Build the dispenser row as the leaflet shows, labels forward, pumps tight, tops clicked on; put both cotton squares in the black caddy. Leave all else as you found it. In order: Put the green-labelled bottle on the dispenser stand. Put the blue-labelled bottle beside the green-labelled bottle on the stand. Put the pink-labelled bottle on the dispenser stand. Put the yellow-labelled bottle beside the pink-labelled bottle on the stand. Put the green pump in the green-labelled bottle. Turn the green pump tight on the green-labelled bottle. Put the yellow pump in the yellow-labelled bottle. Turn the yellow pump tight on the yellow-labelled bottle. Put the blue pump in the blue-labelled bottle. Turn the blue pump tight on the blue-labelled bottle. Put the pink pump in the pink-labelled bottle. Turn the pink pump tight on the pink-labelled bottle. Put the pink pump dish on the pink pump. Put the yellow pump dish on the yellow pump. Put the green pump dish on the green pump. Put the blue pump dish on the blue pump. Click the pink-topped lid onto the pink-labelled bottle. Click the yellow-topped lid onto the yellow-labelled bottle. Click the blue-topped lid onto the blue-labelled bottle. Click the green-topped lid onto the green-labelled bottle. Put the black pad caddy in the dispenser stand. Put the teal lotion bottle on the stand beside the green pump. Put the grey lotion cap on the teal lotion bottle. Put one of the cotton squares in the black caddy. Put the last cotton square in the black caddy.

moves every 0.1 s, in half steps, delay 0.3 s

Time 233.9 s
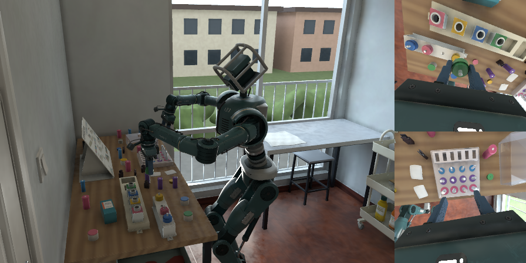C519 R448668734474597502458487590062e512626789 L446666588500600500455500589038e509622550

L443530551498402501500
L445540548498404501500
L452544543499410503500e470512560
L462538534499428503500
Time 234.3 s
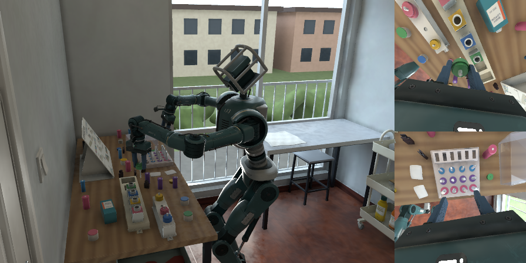C519 R448668734474597502458487590062e511627789 L433666600501600500407501536038e497623564

L475528524499450503500
L486518511500474500500
L495508503500492500500
L499504498
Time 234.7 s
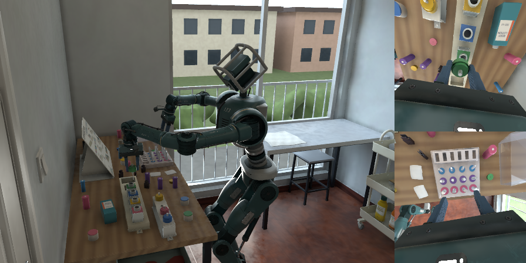C519 R448668734474597502458487590062e512626789 L422674610500600500404500473038e490626577

L500504500
L500502500
L500500500500500500500
hold
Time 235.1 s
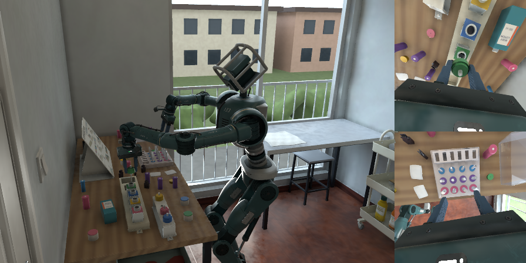C519 R448668734474597502458487590062e512626789 L421677611500600500408500461038e489627580

hold
L499502498
L496508498
L496518498
L497526499
L499532498
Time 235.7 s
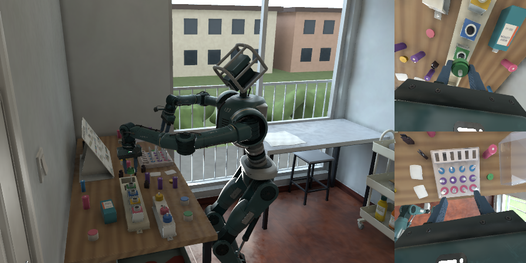C519 R448668734474597502458487590062e512626789 L420678611500600500408500461038e489627580

L500534500
L500528500
L500516500
L500508500
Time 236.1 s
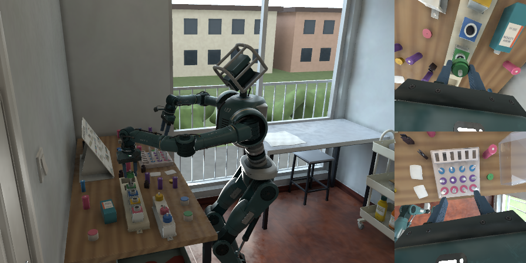C519 R448668734474597502458487590062e512626789 L420684611500600500408500461038e489629581

L500506500
hold
hold
hold
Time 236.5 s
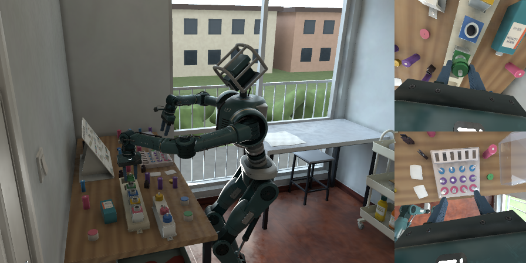C519 R448668734474597502458487590062e512626789 L420687611500600500408500461038e489631581

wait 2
L500502500
L500506500
L500512500
L500514500
L500518500
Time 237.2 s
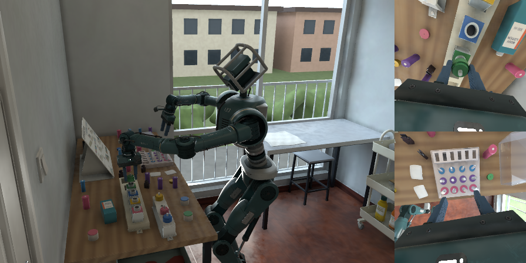C519 R448668734474597502458487590062e512626789 L420688611500600500408500462038e489632581

L500522500
L500522500
L500518500
L500512500
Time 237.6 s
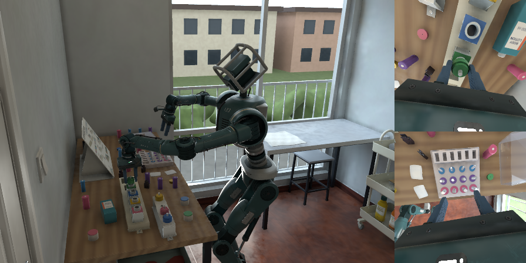C519 R448668734474597502458487590062e512626789 L420691611500600500408500462038e489633581

L500506500500504500500
L500506500500526500500
L500506500500554500500e499494498
L500506500500580500500
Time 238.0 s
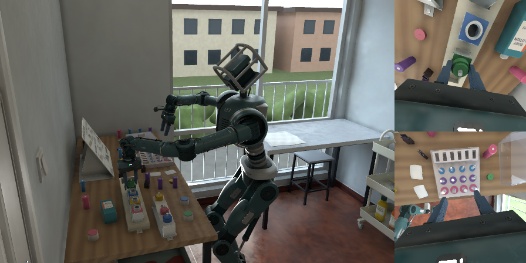C519 R448668734474597502458487590062e512626789 L420694611500600500408500462038e489635582

L500506500502598499500
L500506500502608499500
L500506500500610500500
L500506500501610502500e498492497
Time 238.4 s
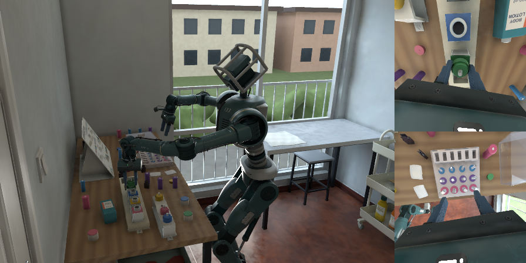C519 R448668734474597502458487590062e512626789 L420694611500600499400500506038e489634582

L500506500503610501500
L500506500502610499500
L498506501500608500500
L498506501501608502500
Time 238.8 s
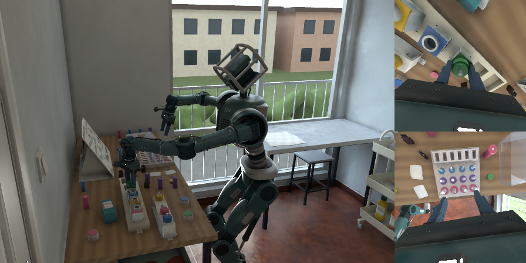C519 R448668734474597502458487590062e512626789 L420694611499600500436500577038e489633582

L500506500501610502500
L500506500500608500500e500496500
L500504500502610499500
L500504500502610499500
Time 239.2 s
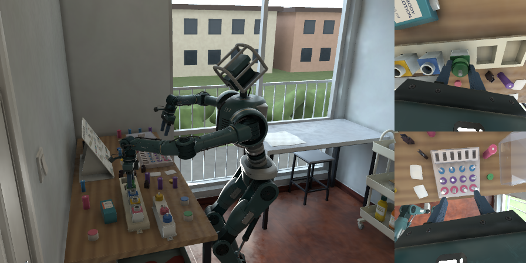C519 R448668734474597502458487590062e512626789 L420694611500600500511500599038e489633582

L500506500501610502500
L500506500501608502500e499498498
L500504500500610500500
L498504501502610499500
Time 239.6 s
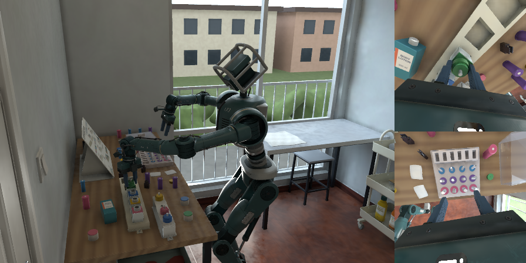C519 R448668734474597502458487590062e512626789 L420694611500600500580500561038e489632582

L500504500503608501500
L500506500501610502500e500494496
L500506500501610502500
L500504500502610499500
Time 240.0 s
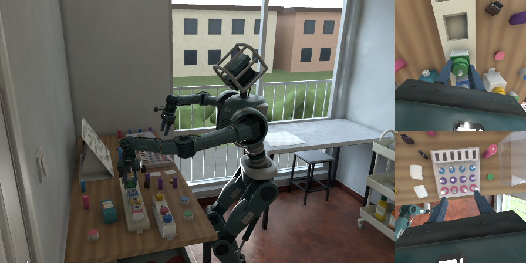C519 R448668734474597502458487590062e512625789 L420694611500600500599500484038e489632582

L500504500502606499500
L500504500501590502500
L500504500501572502500
L498504501502540499500
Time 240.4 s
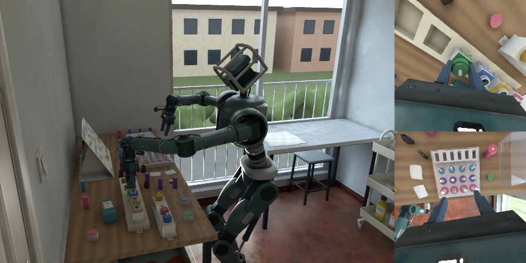C519 R448668734474597502458487590062e512626789 L420695611500600500557500418038e489631582

L498504501502514499500
hold
hold
L500504500500500500510
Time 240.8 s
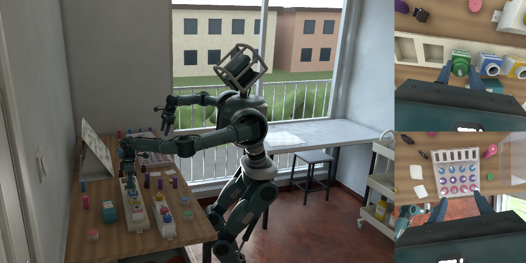C519 R448668734474597502458487590062e512626789 L420695611500600500519500402038e489631582

hold
hold
hold
L500498500501486502500
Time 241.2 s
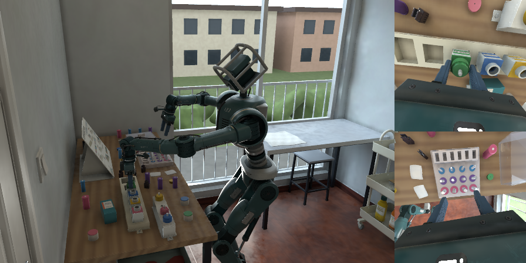C519 R448668734474597502458487590062e512626789 L420695611500600499518499402048e489631582

L500494500500460500500e501494497
L500494500500432500500
L498496501500410500500
L500500500499398498500e501500502
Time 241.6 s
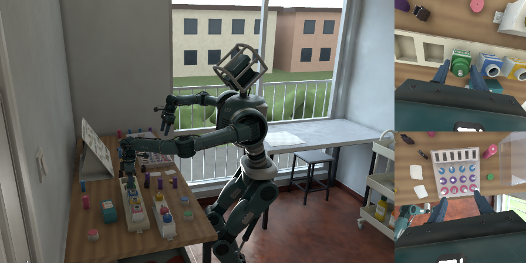C519 R448668734474597502458487590062e512626789 L420695611500600500525500403048e489631582

L500500500499394498500
L500498500500392500500
L500500500500392500500e502498496
L500500500499392498500
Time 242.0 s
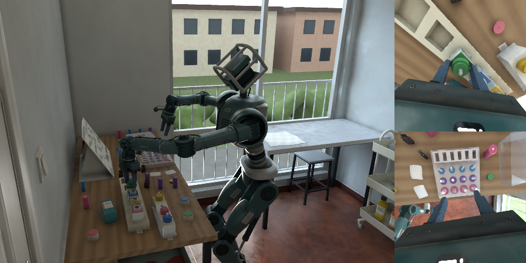C519 R448668734474597502458487590062e512626789 L420694611500600500581500441048e489631582

L500500500499392498500
L501500502500392500500
L502500499500392500500
L502502499499392498500e501502502
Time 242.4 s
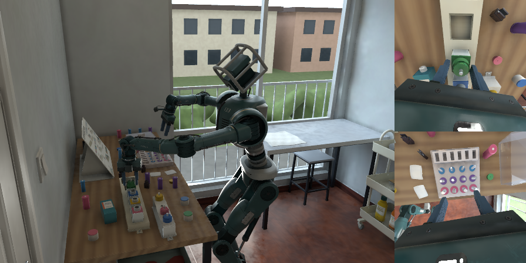C519 R448668734474597502458487590062e512626789 L420694611500600500598500518048e489631582

L500502500499392498500
L498500501500392500500
L500500500500392500500e499500498
L500500500500392500500
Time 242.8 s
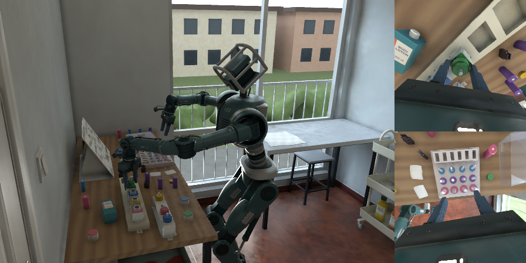C519 R448668734474597502458487590062e512626789 L420694611500600500555500584048e489632581

L500498500500392500500
L500500500499394498500
L500500500499392498500
L500500500500392500500e499498498
